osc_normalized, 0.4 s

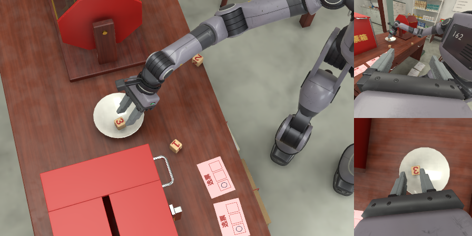R 542 -631 826, 48 -26 -84, -47 -88 0, 36. L 435 105 1062, -26 -96 -14, -96 27 -5, 94. Camera 1105 -248 2222, -40 -16 -90, -46 89 4

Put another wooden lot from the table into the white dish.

[-0.144, 0.468, 0.134, -0.010, -0.030, 0.188, 0.23, 0.000, 0.000, 0.000, 0.000, 0.000, 0.000, -1.00]
